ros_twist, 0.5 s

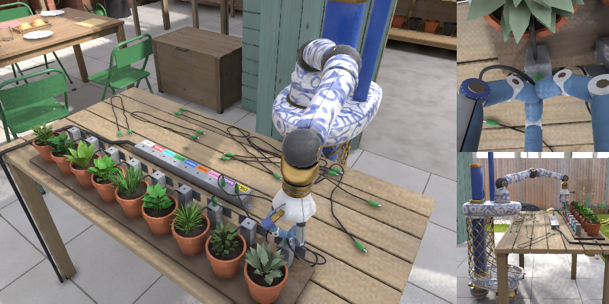R 648 250 113, 2 1 -100, -61 -80 -3, 0, tips 0 0 130, 9 5 130, -8 6 130. Base. Camera 1145 458 736, -64 -49 -58, -60 80 -1

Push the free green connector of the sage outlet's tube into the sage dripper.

twist: {linear: {x: 0.000, y: 0.000, z: -0.015}, angular: {x: 0.00, y: 0.00, z: 0.00}}
gripper: {position: 0.000}
thumb: {thumb_x: 0.000, thumb_y: -0.007, thumb_z: 0.009}
index: {index_x: 0.009, index_y: 0.006, index_z: 0.011}
middle: {middle_x: -0.010, middle_y: 0.004, middle_z: 0.011}
cmd_vel: {linear: {x: 0.000, y: 0.000}, angular: {z: 0.000}}
